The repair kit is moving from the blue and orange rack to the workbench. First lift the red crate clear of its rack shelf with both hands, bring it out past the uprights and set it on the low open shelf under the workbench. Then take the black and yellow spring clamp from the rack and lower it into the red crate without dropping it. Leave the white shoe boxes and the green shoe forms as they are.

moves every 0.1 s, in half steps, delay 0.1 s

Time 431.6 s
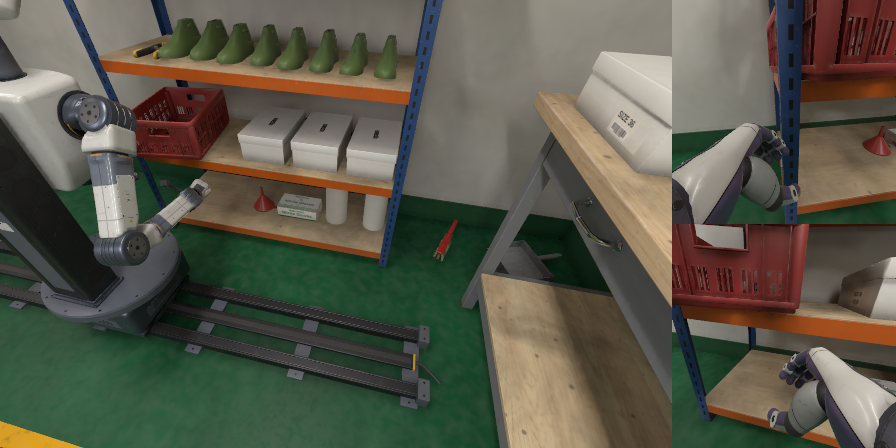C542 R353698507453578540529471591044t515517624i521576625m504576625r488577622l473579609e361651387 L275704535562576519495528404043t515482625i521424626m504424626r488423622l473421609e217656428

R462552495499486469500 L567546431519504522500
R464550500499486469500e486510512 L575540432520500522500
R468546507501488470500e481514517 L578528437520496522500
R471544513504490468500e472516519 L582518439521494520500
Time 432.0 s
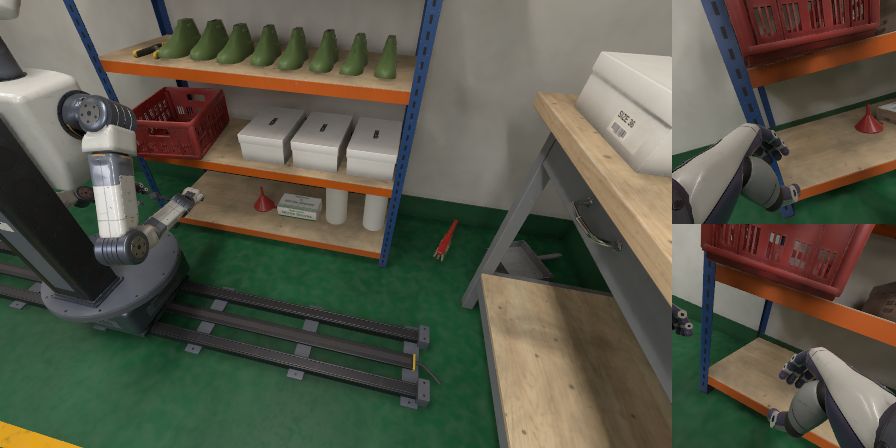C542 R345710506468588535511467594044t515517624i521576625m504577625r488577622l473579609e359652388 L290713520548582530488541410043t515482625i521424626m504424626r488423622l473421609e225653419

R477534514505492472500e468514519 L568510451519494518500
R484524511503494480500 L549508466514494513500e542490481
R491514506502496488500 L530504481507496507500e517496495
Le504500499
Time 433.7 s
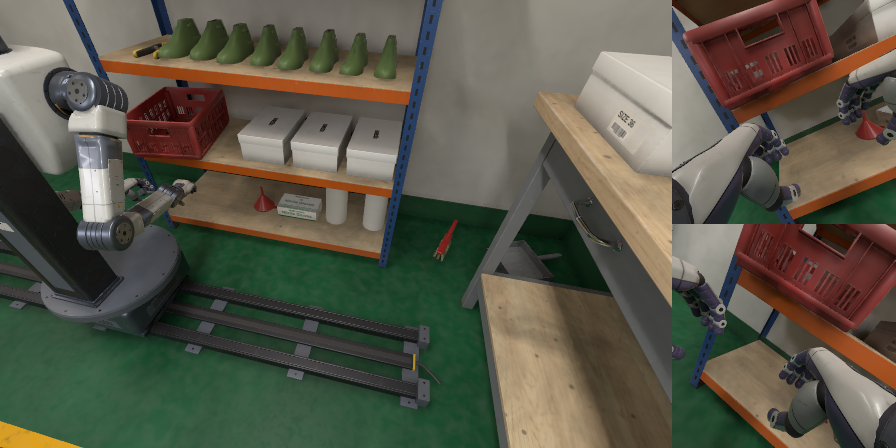C542 R341701509483591537499462593044t515517624i521576625m504577625r488577622l473579609e352641392 L303699511536583543486550415043t515482625i521424626m504424626r488423622l473421609e241635409

R500462500e502462502 L500462500e500462502
R500458500e500460500 L500458500e500460500
R500462500e500460500 L500462500e500462502
R500460500e500460500 L500460500e500460500
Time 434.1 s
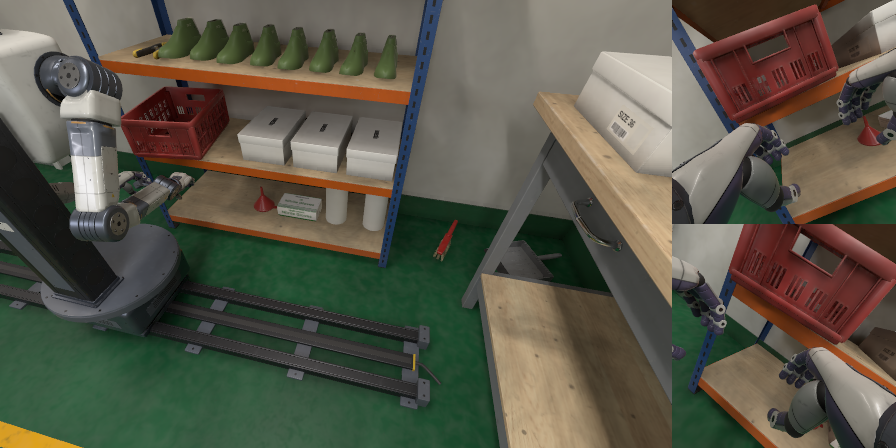C542 R341692509483591537499462593044t515517624i521576625m504577625r488577622l473579609e352633392 L303690511536583543486550415043t515482625i521424626m504424626r488423622l473421609e241626409

R500462500e502460502 L500462500e500462502
R500460500e500460500 L500460500e500460502
R500460500e500460500 L500460500e500460500
R500460500e500460500 L500458500e500460500
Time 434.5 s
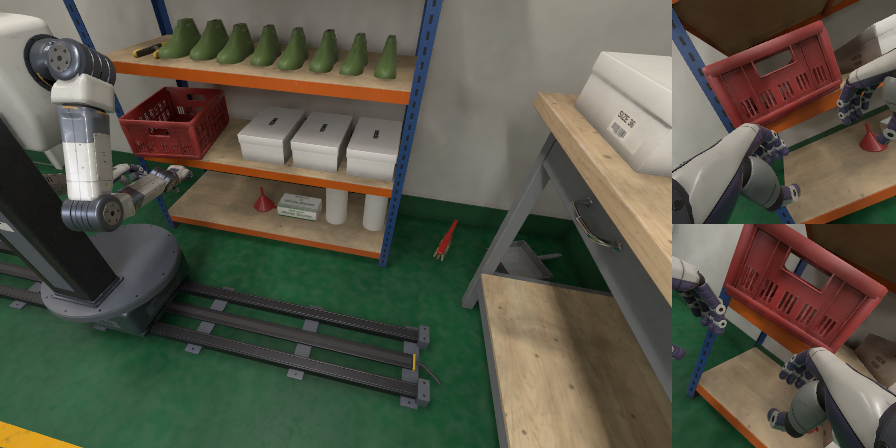C542 R341683509483591537499462593044t515517624i521576625m504577625r488577622l473579609e352624392 L303682511536583543486550415043t515482625i521424626m504424626r488423622l473421609e241618409

R500460500e500460500 L500460500e500460502
R500460500e500460500 L500462500e500460502
R500460500e500460500 L500460500e500460500
R500462500e502460500 L500460500e500460500
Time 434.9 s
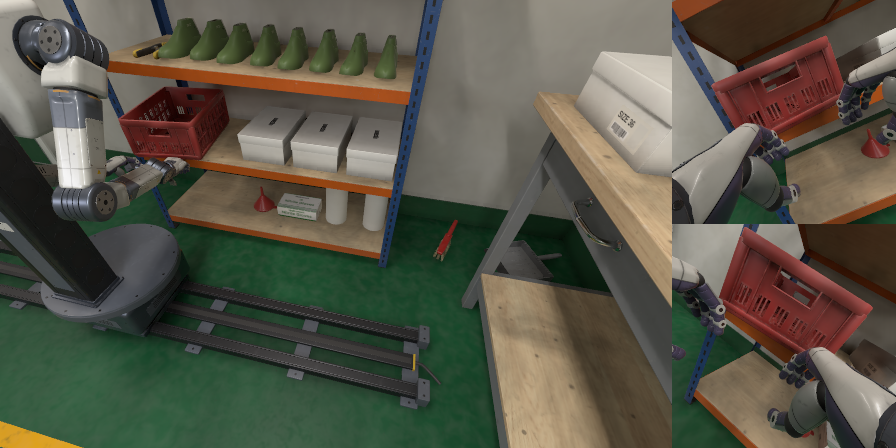C542 R341674509483591537499462593044t515517624i521576625m504577625r488577622l473579609e352615392 L303673511536583543486550415043t515482625i521424626m504424626r488423622l473421609e241609409

R500462500e502460502 L502462500e500462502
R500466500e504460503 L502466500e497464506
R500476500e505468505 L500476500e495470507
R500488500e504482503 L498488500e497482506
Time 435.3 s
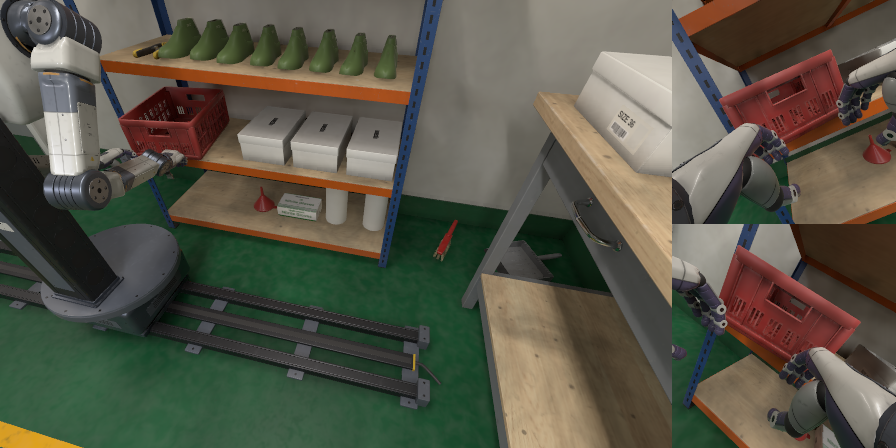C542 R341667509483591537499462593044t515517624i521576625m504577625r488577622l473579609e352606392 L304665511536583543486550415043t515482625i521424626m504424626r488423622l473421609e241600410

Re500496502 Le500496502
R500498500
L500498500
hold
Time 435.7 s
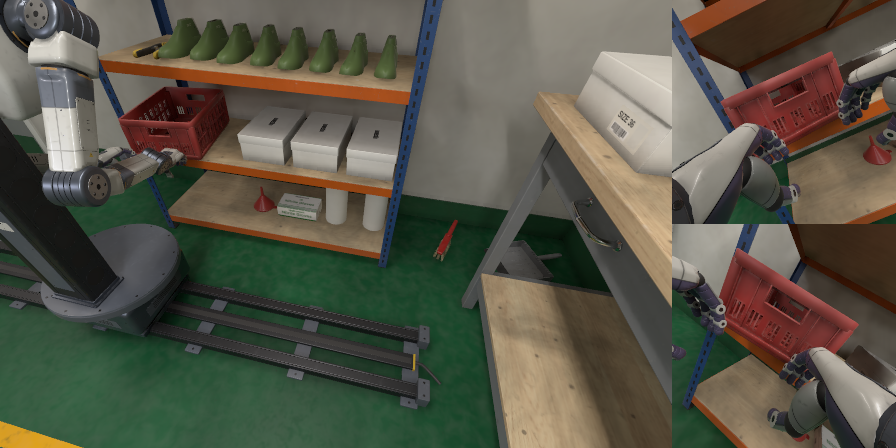C542 R341666509483591537499462593044t515517624i521576625m504577625r488577622l473579609e353604392 L303665511536583543486550415043t515482625i521424626m504424626r488423622l473421609e240598411

hold
R500496500 L500496500
R500490500e502490500 L500490500e500490500
R500480500e502478502 L500480500e500478502
R500468500e502468502 L500468500e498468502
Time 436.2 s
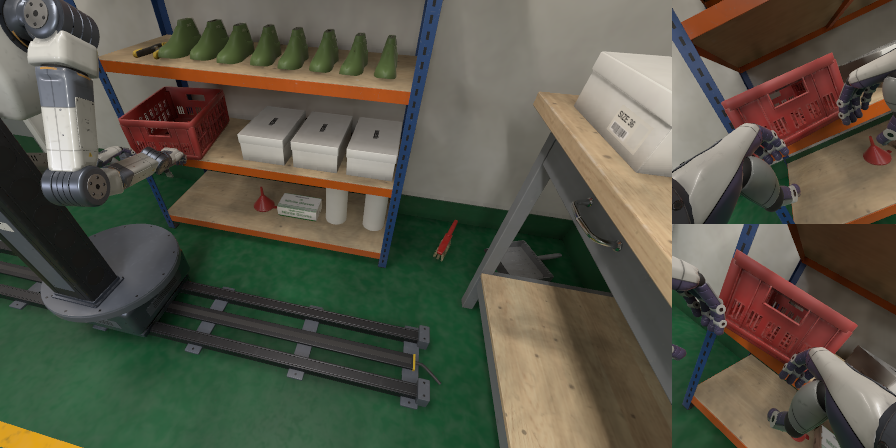C542 R341665509483591537499462593044t515517624i521576625m504577625r488577622l473579609e353603392 L303663511536583543486550415043t515482625i521424626m504424626r488423622l473421609e241597410

R500460500e500462500 L500460500e500462500
R500452500e496458497 L500452500e505456495
R500448500e494456497 L500448500e505454493
R500454500e498458500 L500454500e503456496
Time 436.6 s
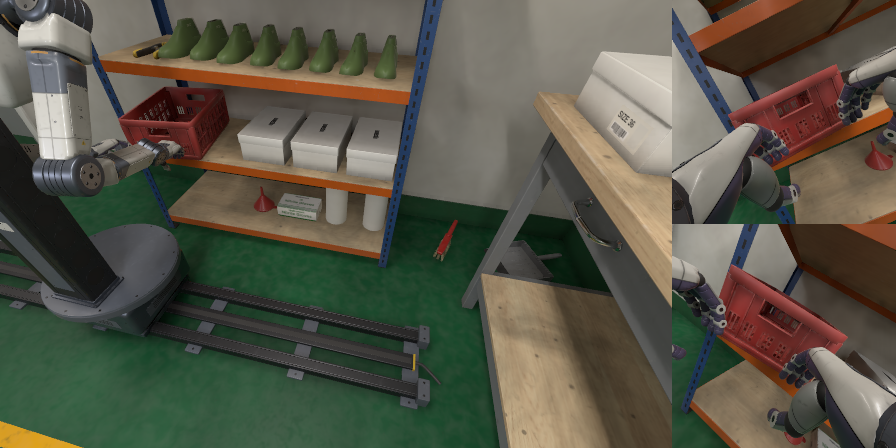C542 R341656509483591537499462593044t515517624i521576625m504577625r488577622l473579609e352595392 L303655511536583543486550415043t515482625i521424626m504424626r488423622l473421609e241589410

R500458500e500458500 L500458500e500458500
R500460500e500460502 L500460500e500460502
R500458500e500460500 L500458500e500460500
R500460500e500460500 L500460500e500462500
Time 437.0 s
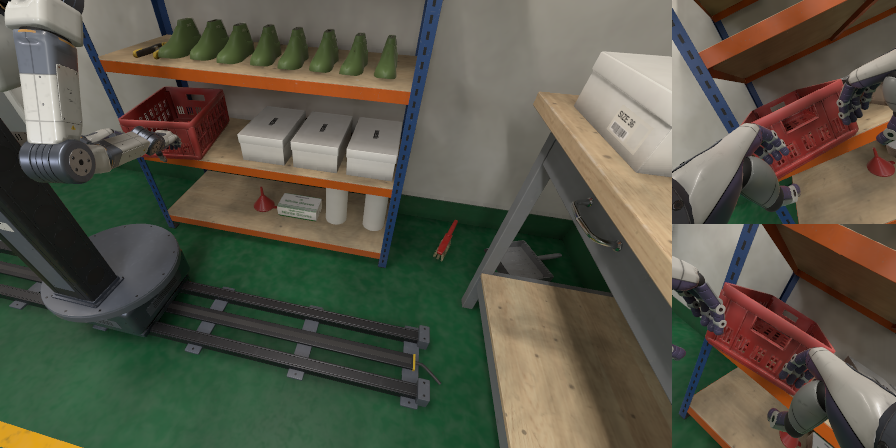C542 R341647509483591537499462593044t515517624i521576625m504577625r488577622l473579609e352586392 L303645511536583543486550415043t515482625i521424626m504424626r488423622l473421609e241580409

R500462500e502460502 L500462500e500462502
R500462500e502460502 L502462500e500460502
R500458500e500458500 L502458500e500458500
R500458500e500460500 L500458500e500458500
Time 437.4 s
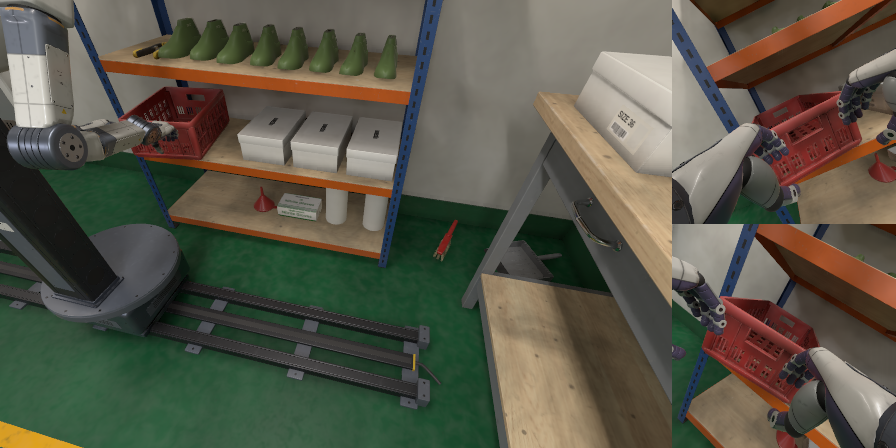C542 R341638509483591537499462593044t515517624i521576625m504577625r488577622l473579609e352577392 L303636511536583543486550415043t515482625i521424626m504424626r488423622l473421609e241571410

R500458500e500458500 L500456500e500458500
R500458500e500458500 L500458500e500458500
R500462500e500460502 L500462500e500460502
R500460500e502460502 L500462500e500460502
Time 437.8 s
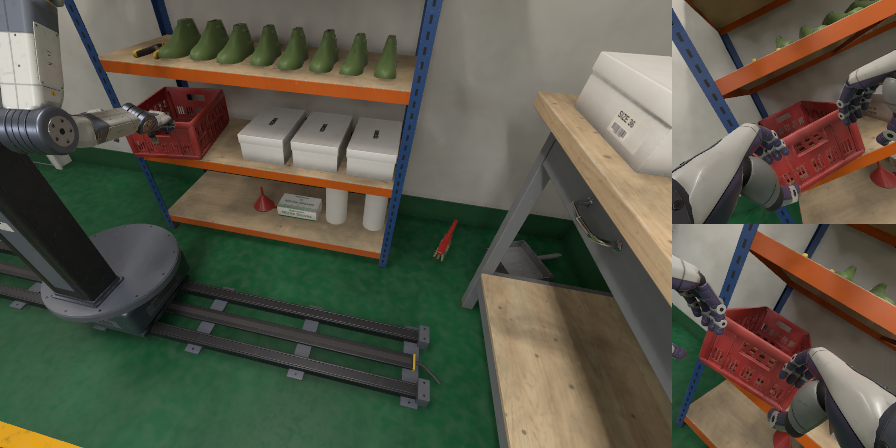C542 R341629509483591537499462593044t515517624i521576625m504577625r488577622l473579609e352568392 L304627511536583543486550415043t515482625i521424626m504424626r488423622l473421609e241562409

R500458500e502460500 L500458500e500460500
R500460500e500460500 L500460500e500460500
R500462500e500460502 L500462500e498460502
R500466500e504460503 L500466500e495462505
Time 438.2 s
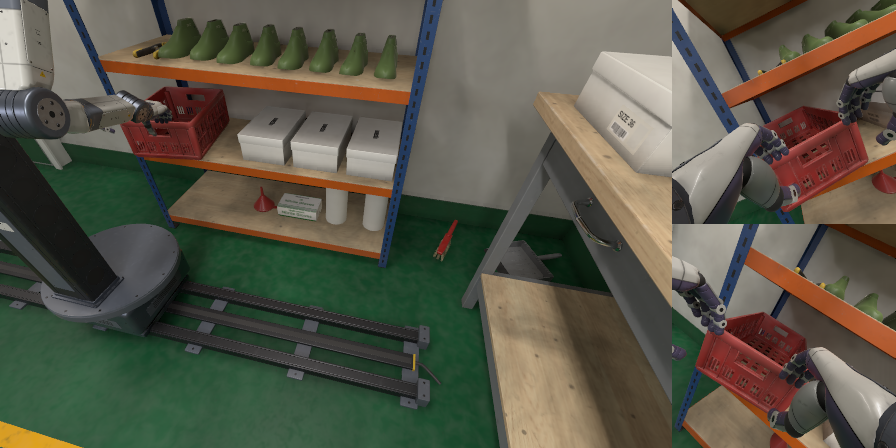C542 R341620509483591537499462593044t515517624i521576625m504577625r488577622l473579609e352559392 L304619511536583543486550415043t515482625i521424626m504424626r488423622l473421609e241553410

R500476500e506466503 L500476500e495470507
R500488500e504482503 L500488500e497484504
Re500496500 Le500496500
hold
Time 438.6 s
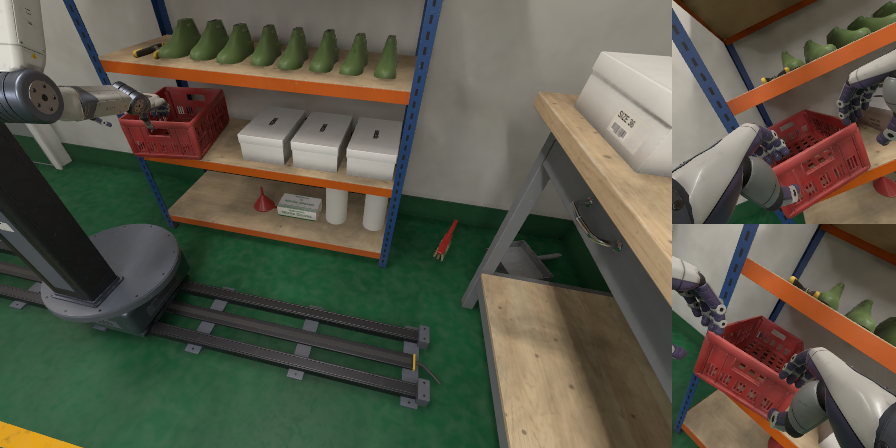C542 R341615509483591537499462593044t515517624i521576625m504577625r488577622l473579609e353553392 L304613511536583543486550415043t515482625i521424626m504424626r488423622l473421609e241547411

hold
hold
hold
R502506521t500499500i500501500m500501500r500501500l500501500 L500506520t500502500i500499500m500499500r500499500l500499500
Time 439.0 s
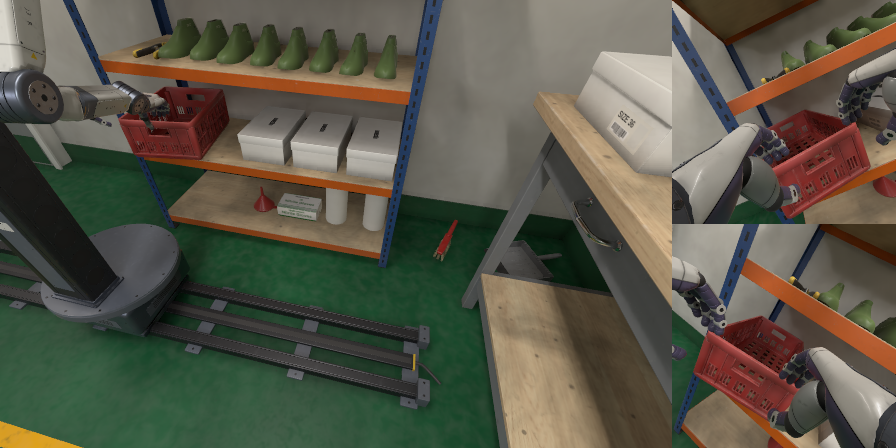C542 R341615509483591537499462593044t515517624i521576625m504577625r488577622l473579609e353553392 L304613511536583543486550415043t515482625i521424626m504424626r488423622l473421609e241547411

R505512541500502498500 L503516543500500498500
R505518564503502496500 L505524566e500540557
R504524578503502496500 L504528580500500498500e497546573
R505526584503502496500 L505530586501500496500e498546581
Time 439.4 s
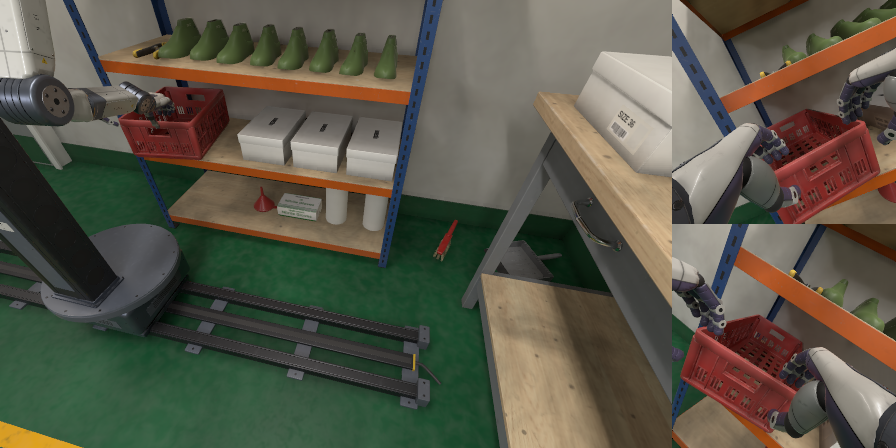C542 R342618520485591538499461592046t515516624i521577625m504577625r488578622l473579609e351557399 L304617521537582543487551415046t515484625i521423626m504423626r488422622l473421609e241552417

R506524578503502496500 L506530580e494540580
R506514548 L503518549e486524556
Le476510530
L498498500500500500500e466506522
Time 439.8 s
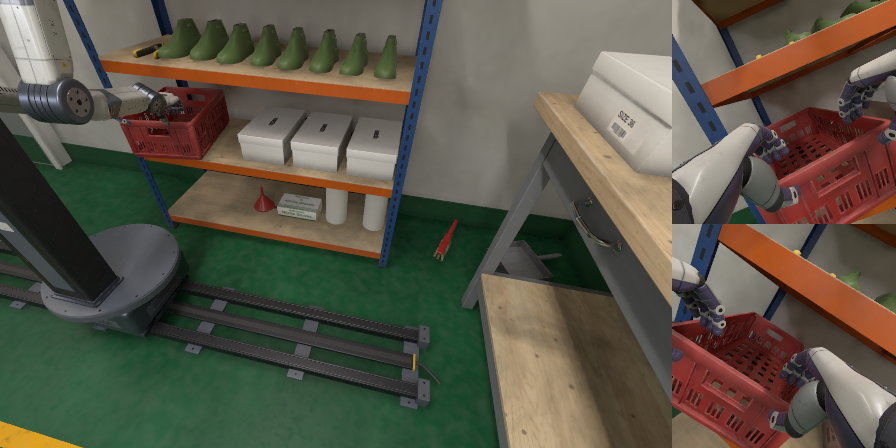C542 R343622533487591539500460592046t515516624i521577625m504578625r488578622l473579609e351563414 L305622535538582543488551415046t515484625i521423626m504423626r488422622l473421609e239561433

Le461506528
Le455504535
R500500502 Le452504542
R499506504t500502500r500497500l500498500 L501506504498502500500t500497500i500501500m500501500r500503500l500502500e459504546
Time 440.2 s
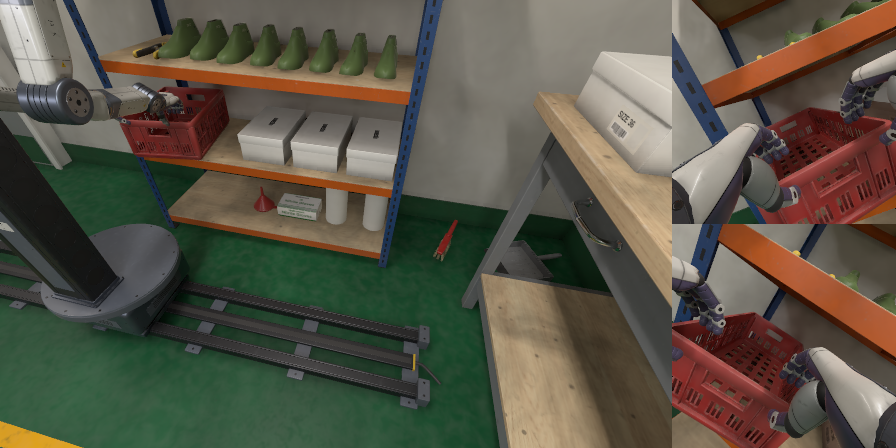C542 R343622533487591540500460592046t515516624i521577625m504578625r488578622l473579609e350563414 L305622535538582543488551415046t515484625i521423626m504423626r488422622l473421609e231562440

R501520516498500498500t501512499i500495500m500497500 L501520514494502501500t501491498i500504499m500503499e482508544
R502536525496500497500t500503500i500499500m500499500 L502534525489502502500t500496500i500502500m500501500r500502500e496508544
R501548518492498499500t501514498i500492499m500495499 L502542521485506505500t500501500m500502500e498508544
R501552508490498500500t500496501i500501500m500499500 L500544510481506507500e497506538
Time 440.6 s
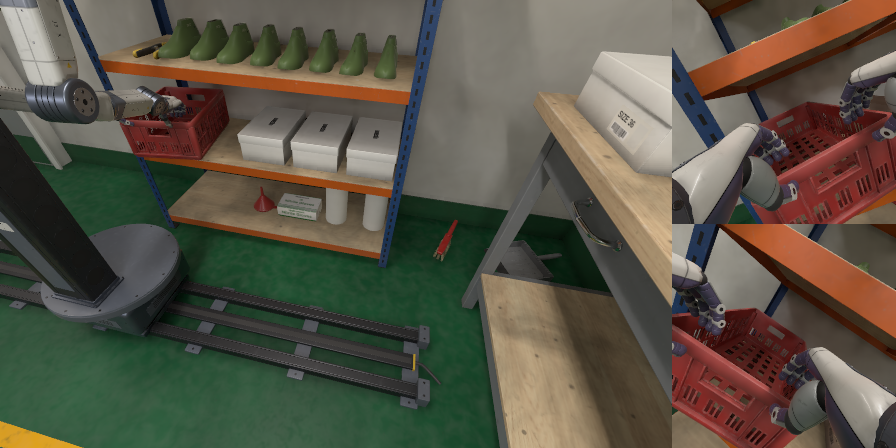C542 R344627536488592538499462592037t515523624i521575625m504576625r488575622l473578609e351564418 L305627538538584538486546412038t515478624i521426625m504424625r488425622l473422609e226563449

R502552502490498500500 L501544504481506507500t500502500m500501500e498504536
R500548500490500500500i500503501 L502542502483506505500
R500544502492500499500 L499536504485506505500
R500534502494500499500 L499528504487504504500
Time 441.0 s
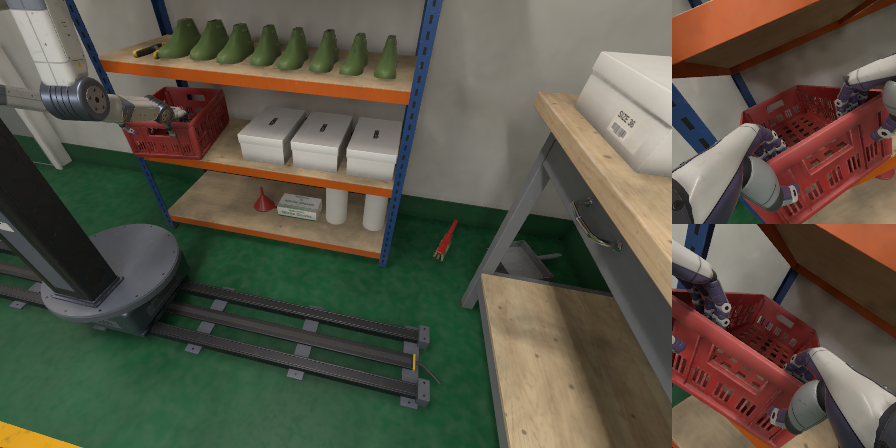C542 R344639536488594531498469595040t515520625i521575625m504575625r488575622l473578609e353565425 L305637539536590524480533408041t515481624i521425625m504425625r488425622l473422609e225564458

R500516500496500499500t500499500 L500514502
L500504498498500502500
hold
R500500500
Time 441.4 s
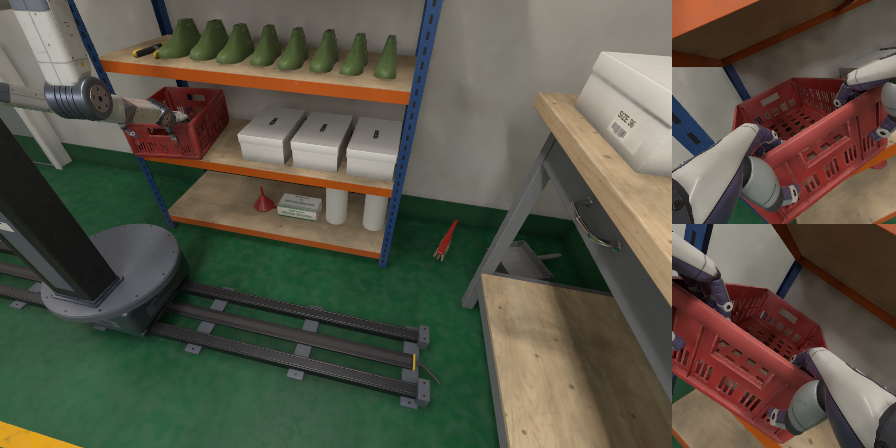C542 R344642537488595529498471596041t515519625i521575626m504575625r488575622l473578609e353566427 L305640539534592520478528407041t515481624i521425625m504425625r488425622l473422609e224564463

Rt500506500i500494500m500495500r500495500l500496500 Lt500495500i500505500m500505500r500505500l500504500
hold
Ri500494500r500495500l500496500 Li500505500m500505500r500505500l500504500
Rt500505500i500494500m500495500r500495500l500496500 Lt500496500i500505500m500505500r500505500l499504500
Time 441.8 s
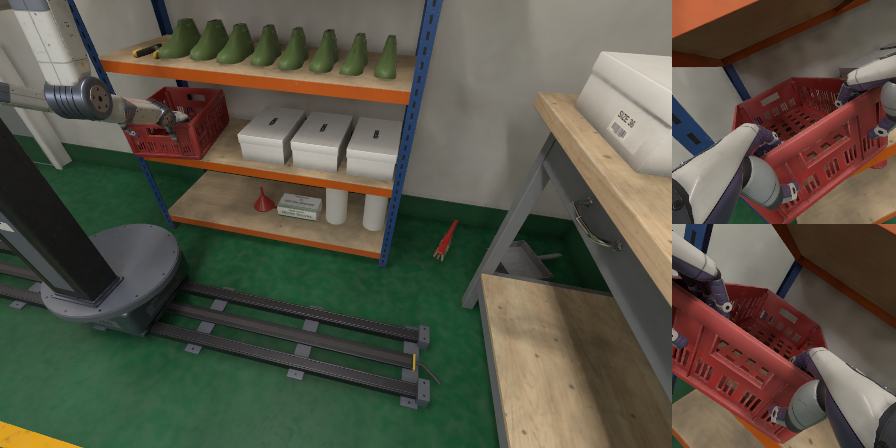C542 R344642537488595529498471596031t515524625i521570626m504570625r488571622l473574609e353566427 L305640539534592520478528407033t515477624i521429625m504430625r488429622l473426609e224564463

Rt500505500i500494500m500495500r500495500l500495500 Lt500496500i500505500m500505500r500505500l499504500
Ri500494500r500494500l500495500 Lt500496500i500506500m500505500r500505500l499505500
Rt500505500i500494500m500495500r500494500l500495500 Lt500496500i500506500m500505500r500505500l500505500
Rt500505500i500494500m500495500r500494500l500495500 Lt500496500i500506500m500505500r500505500l500505500
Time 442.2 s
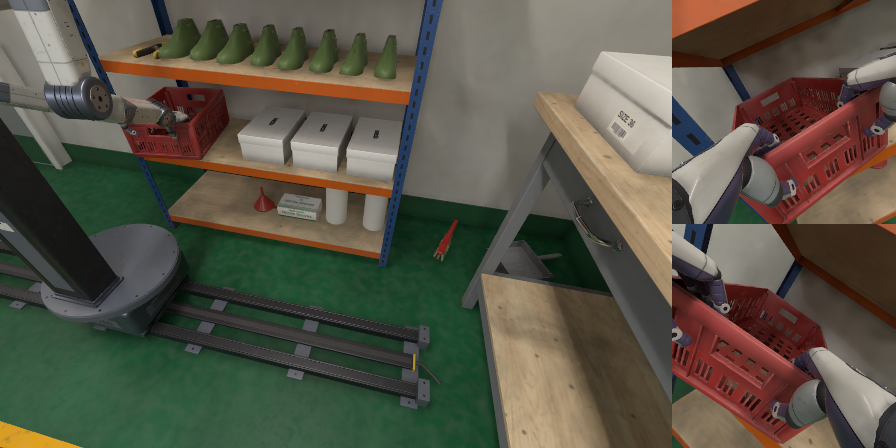C542 R344642537488595529498471596020t515529625i521563626m504565625r488565622l472569609e353566427 L305640539534592520478528407022t515473624i521436626m504435625r488435622l473430609e224564463

Ri500494500m500495500r500494500l500495500 Lt500496500i500506500m500505500r500505500l500505500
Rt499500500i500493500m500495500r500494500l500499500 Lt500496500i500506500m500505500r500505500l499505500
Ri500493499m500495500r500494500l500501500 Lt500495500i500506500m500505500r500505500l499505500
Rt500500499i500494499m500495500r500494500 Lt500495500i500506500m500505500r500505500l499505500
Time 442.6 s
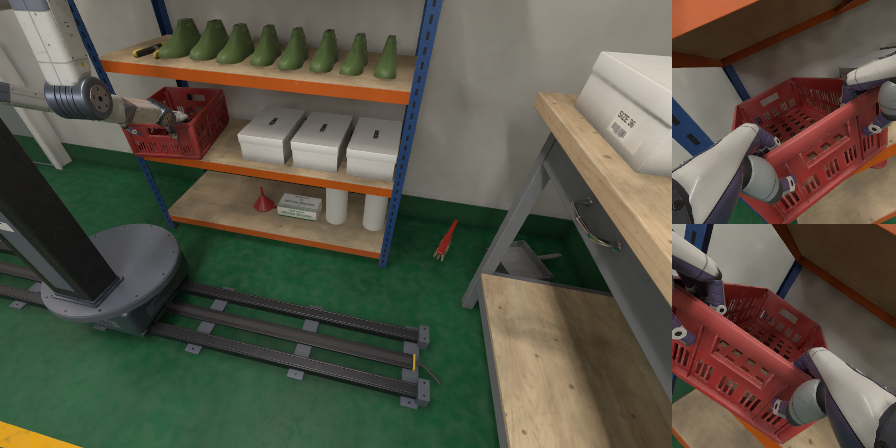C542 R344642537488595528498471596012t515531625i521556626m504559625r488557622l472565609e353566427 L306639539534592520478528407012t515469625i521443626m504442626r488441622l473435609e224564463

Ri500499499m500495500r500495500 Lt499500500i500502500m500506500r500506500l500505500
Rm500495500 Lt500500499i500501499m500506500r500506500l500506500
Rt500503499i500498499m500497500r500497500l500499500 Lt501487496i499509497m500502498r500507500l499511500
Rt501518495i499489496m500497498r500496500 Lt503471490i499516494m500504497l498509500
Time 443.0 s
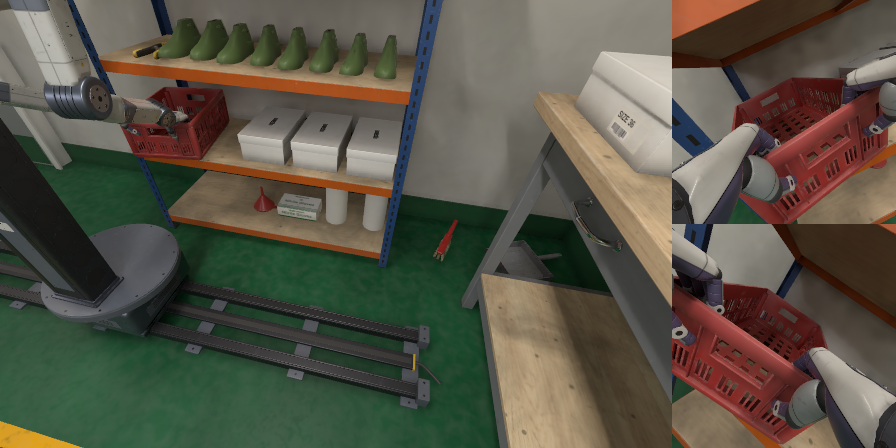C542 R344642537488595528498471596009t515530624i521554625m504553625r488552622l472566609e353566427 L306639539534592520478528407008t515470625i521444626m504448626r488448622l474441609e224564463

R500500500t503531488i498482493m500494496l500498499 Lt505460481i498522490m500507495l498505500
Rt504538482i498478490m501492495r501493497l501497499 Lt505459480i498522489
R502494500502500500500m501492495 L498496500503498496500t505459479i497524489m501507496r500501500l498502499
R506480499506500499500t505537482i501477489m501491495r502491496 L502482498507498495500
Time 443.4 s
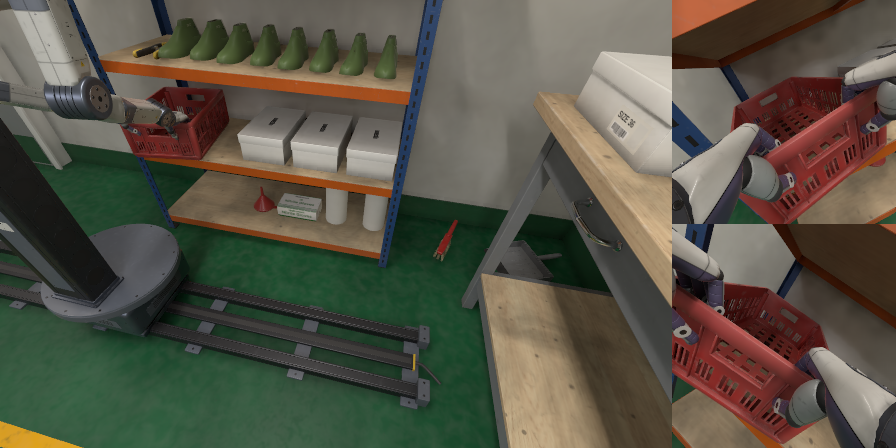C542 R344642536488595528498471596004t515533624i518553625m504552624r487550623l472564609e353566427 L306639539533592519476528407004t516466624i522446626m503449624r487451622l474446610e224564464

R511464498512500500500t504537482r502492496l500499500 L509464497511496494500t504461480i497524488
R515452495516502499500 L513452496515496495500l498501500
R515450495518502499500t503539481i498479490m500494497r501494497 L513450498517498495500
R513454496520502500500 L510452500517498497500
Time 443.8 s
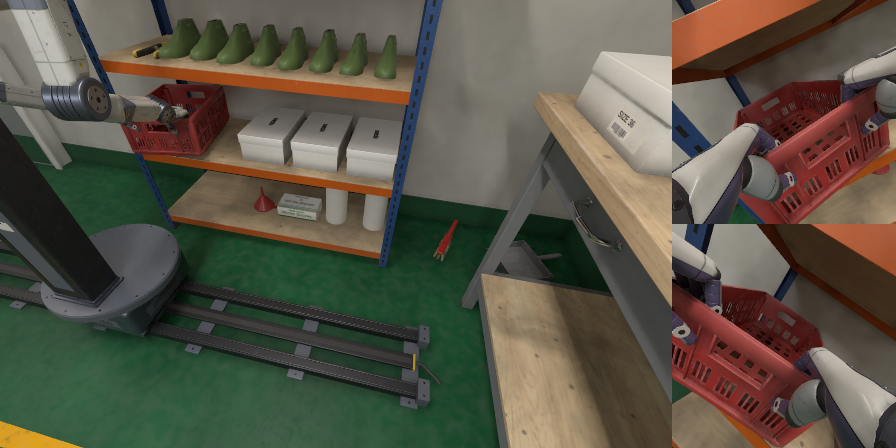C542 R346635536489594532498467594005t516531624i522551625m505551624r488549622l473564609e354565423 L308633538534591525477534409004t516467625i522446626m505449624r487452622l473446610e223564461

R509464497520502502500 L508462501515498497500e512500468
R506478499 L504476503
L502486502m500506497l499503499
hold
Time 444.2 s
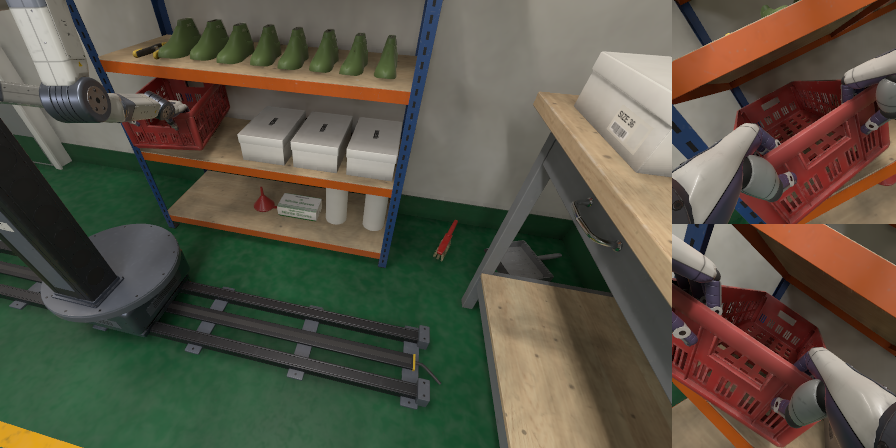C542 R347630535489592537498462593005t516531624i520552625m504551624r488549622l473564609e357564419 L309628537535589530476539411004t516467625i522446626m505449624r487452622l473445610e224564457

hold
R505492483508500499500 L503490484505496497500
R509492461506498499500 L507490461502494498500
R515492440506496501500 L512490435500494498500
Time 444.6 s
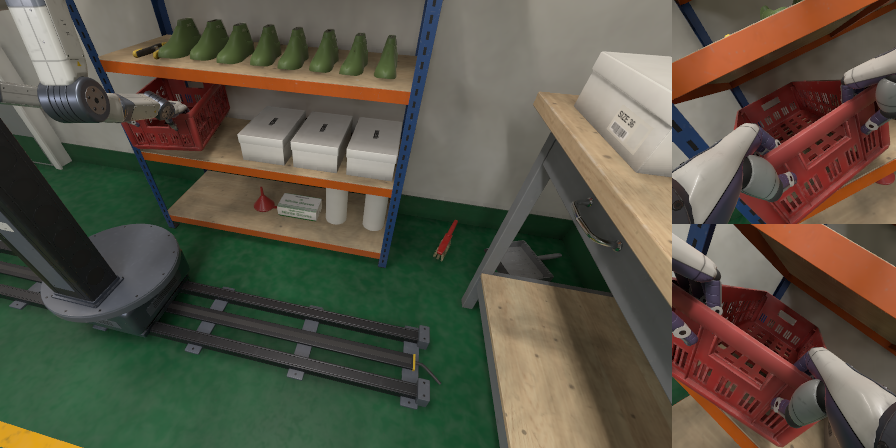C542 R348631533489593536497463593005t516532624i520552625m504551624r488549622l472564609e357564418 L310629535535589529477538410004t516467625i522446626m504449624r487452622l474446609e224564455

R518492424506496501500 L516488420500492498500e498490453
R520492412506496501500 L518490408500492498500e501488451
R520492410506496501500 L519492404500492498500e507486440
R520494410508494501500 L519494402503490496500m501505497e513486435
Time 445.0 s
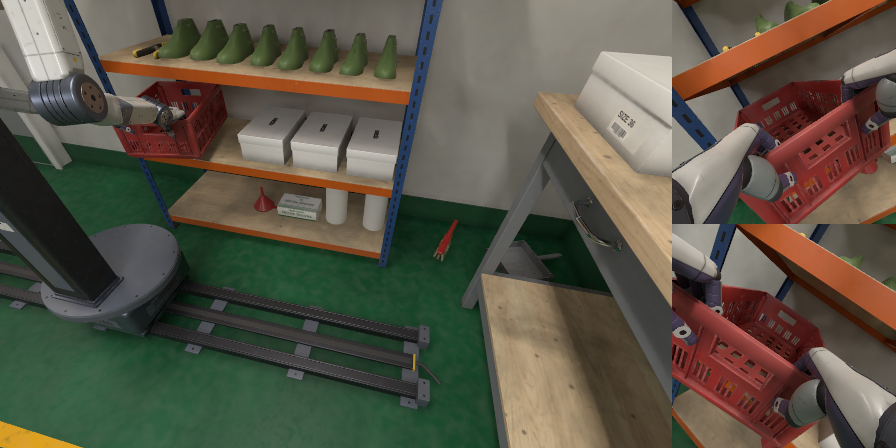C542 R352630516488594533494467594005t516531624i520552625m504551624r488549622l472564609e364559406 L313628516533590527480535408004t517467625i522446626m504449624r487452622l474446609e224562446

R516494407 L515492403
R500494407510502502500t502539481i499479490m500495497r501493496l499500500 L500492411504498499500
R480496405510508500500 L480494417504504499500
R455496411510516500500 L455496431505512497500e443472478
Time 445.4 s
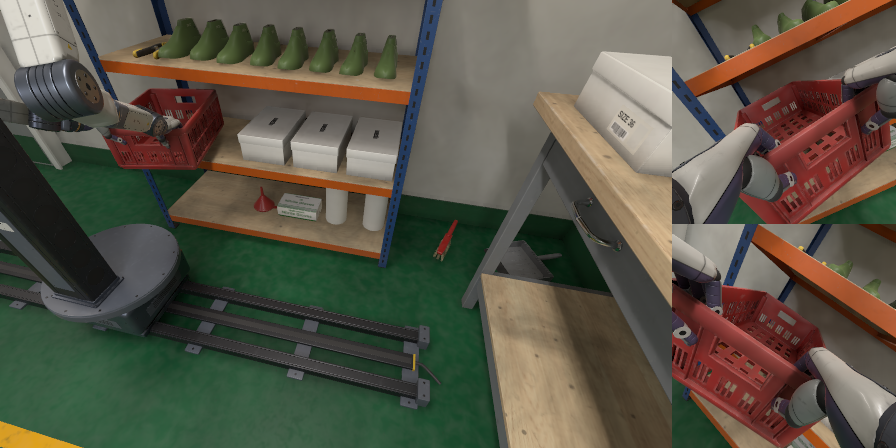C542 R353630496487594532493467594005t516531624i520552625m504551624r487549622l472564609e374550392 L315628496533591527481534408004t517467625i522446626m505449624r487452622l474446610e225558434

R438498412510522500500 L439498442505518497500
R438498412510520500500 L441498443505518497500t502460480m500504498
R447500409510518500500 L450498436505516497500
R463500412510514500500 L465498433505512497500
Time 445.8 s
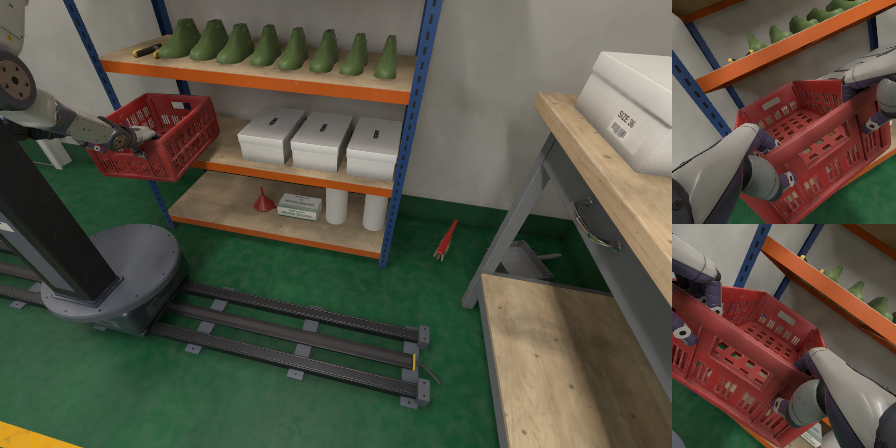C542 R341630476492594534506467594005t516531624i521552625m504550624r487548622l472564609e357541378 L304629482537590522469534411004t516467625i522446626m505449624r487452622l474446610e211552431

R474500420508510499500 L477498433504508499500
R483498438508506499500e518476481 L485498447504504499500
R487498457510504500500 L490496464
R494494479i498480490m501496498l500499500 L495492483505500497500
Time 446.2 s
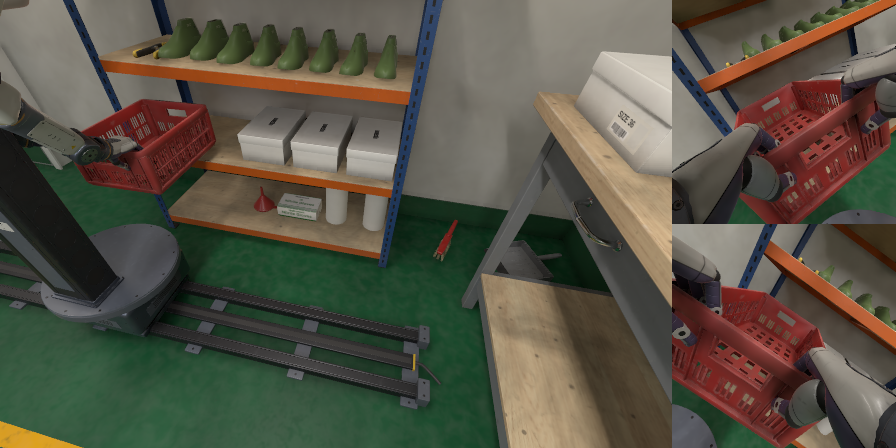C542 R336631461494594534512467594005t516531624i521551625m504550624r487548622l472564609e353533371 L299629469538590520463535414004t516467625i522446626m505449624r487452622l473446610e204548430

hold
R500496500
hold
hold
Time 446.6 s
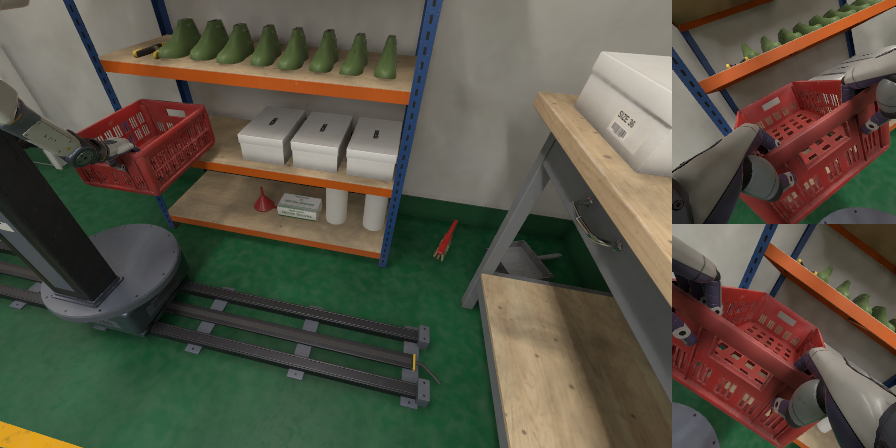C542 R336631459494594535513466593005t516531624i521551625m504551624r487548622l472564609e353531370 L299629467539590520462535414004t516467625i522446626m505449624r487452622l473446610e203547430

B500499494
B500497484
Rt501540480r502492496l501499500 B500494473
B500492463
B501490454
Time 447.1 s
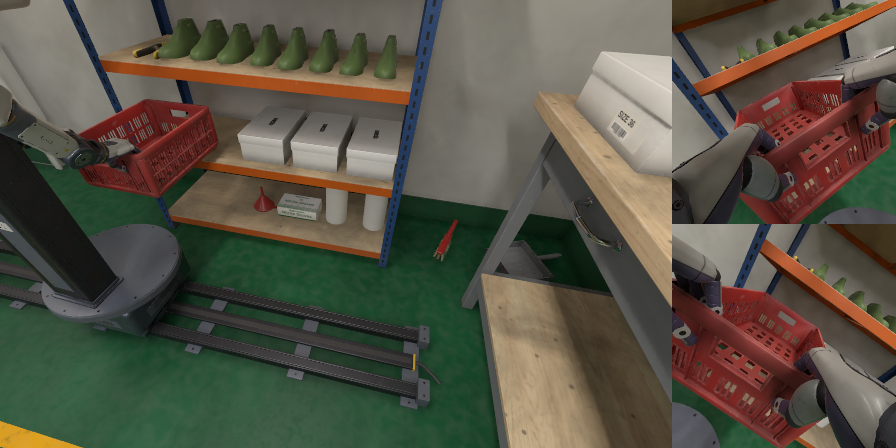C542 R338631457496594535517466593005t516531624i521551625m504551624r487548622l472564609e352531367 L301629467540590518459535416004t516467625i522446626m505449624r487452622l473446610e204547434

Lm500503499l500503499 B501488445
B501486437
B503486432
B504485428
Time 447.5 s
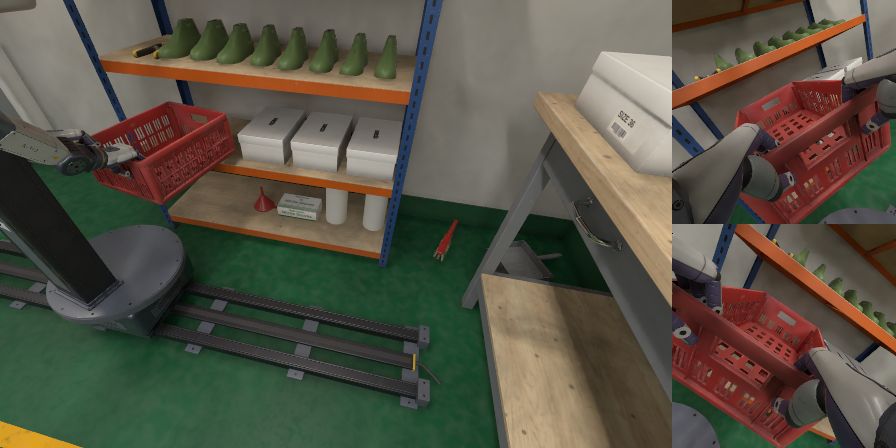C542 R346631449502594535532466589005t516531624i521551625m504551624r487548622l472564609e345531358 L312629464542590511445535424004t516467625i522446626m505449625r487452622l474446609e210547448

Rm500497499 B504484424
B505484423
B506484424
B507485425
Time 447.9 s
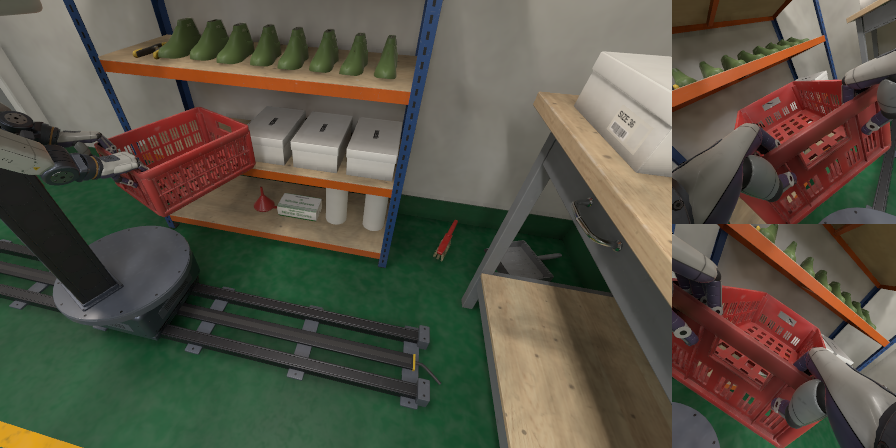C542 R356631436509594534552466579005t516531624i521551625m504551625r487548622l472564609e333531348 L326629460543590501429535438004t516467625i522446626m505449625r487452622l474446609e223547467

B508487428
B508488433
B508489439
B507491448
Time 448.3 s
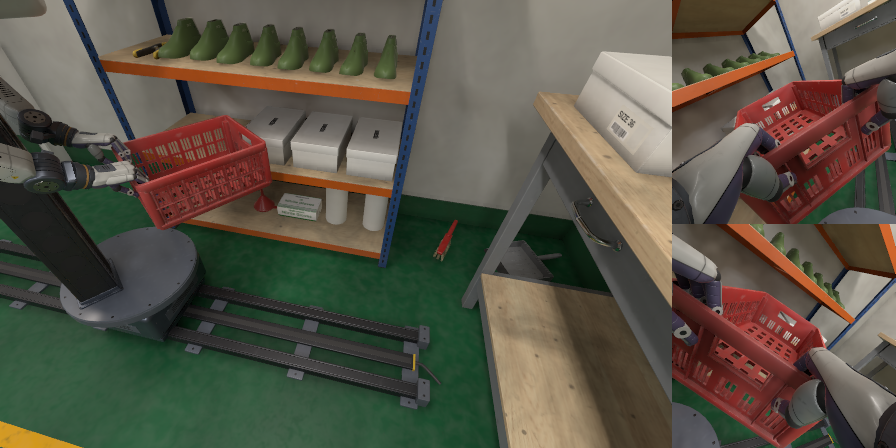C542 R362631424517594531568466565005t516531624i521551625m504551625r487548622l472564609e321531343 L338629454543590491417535455004t516467625i522446626m505449625r487452622l474446609e240547484

B506493456
B505495466
B503497478
B501499489
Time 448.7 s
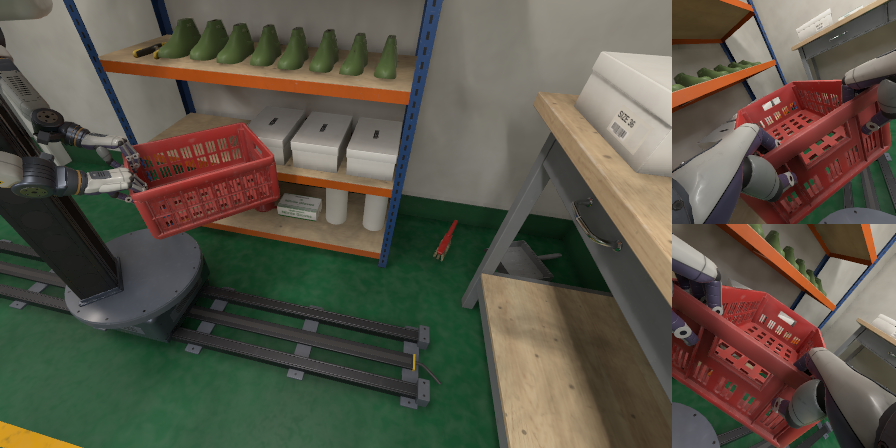C542 R365631417521594528576466555005t516531624i521551625m504551625r487548622l472564609e313531342 L346629449541590486412535468004t516467625i522446626m505449625r487452622l474446609e252547493

B501499496
Rt500539480 B503497498
B507493496
B511490493
